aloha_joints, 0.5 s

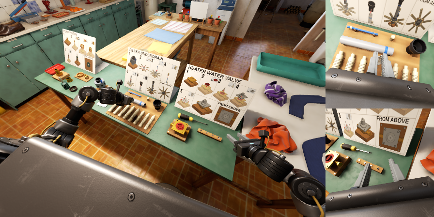R joints 1 35 -12 126 -43 -46 -123, 495 -230 130, 74 36 -58, 44 -90 0, 46. L joints 14 40 -3 107 -65 -48 -103, 565 390 114, 66 -8 -75, -13 -99 -1, 11. Torso joints 813. Base. Camera 122 24 702, 58 20 -79, 32 -95 0
[0.247, 0.694, -0.051, 1.865, -1.126, -0.838, -1.805, 0.10, 0.018, 0.606, -0.202, 2.197, -0.742, -0.798, -2.145, 0.41, 0.813, 0.000, 0.000, 0.000]

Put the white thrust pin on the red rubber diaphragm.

[0.289, 0.637, -0.254, 2.053, -1.210, -0.877, -1.677, 0.07, 0.017, 0.607, -0.202, 2.197, -0.741, -0.798, -2.145, 0.41, 0.814, 0.000, 0.000, 0.000]
